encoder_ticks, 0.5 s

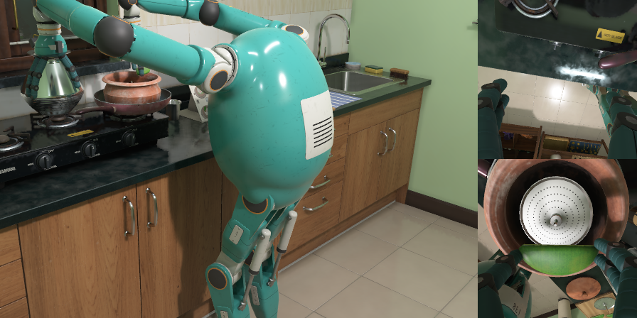R joints 117 16 -72 58 105 -104 106, 455 88 275, -8 -7 -99, 79 -61 -2, 96, tips 0 -56 146, 12 57 147, -12 58 147. L joints 32 111 -9 96 -68 99 -78, 353 509 298, 0 0 -100, 0 -100 0, 126, tips 0 75 145, 12 -74 147, -12 -74 147. Torso joints 475. Base. Camera -912 1399 661, 54 -76 -36, -81 -59 3
3376,2233,1231,2713,3248,867,3256,96,0,-56,146,12,57,147,-12,58,147,2414,3313,1941,3139,1275,3179,1155,126,0,75,145,12,-74,147,-12,-74,147,475,0,0,2048

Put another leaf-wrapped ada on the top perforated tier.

3375,2210,1229,2683,3238,873,3246,81,0,-47,147,12,50,148,-12,49,148,2413,3314,1940,3138,1277,3178,1154,126,0,75,145,12,-74,147,-12,-74,147,475,0,0,2048
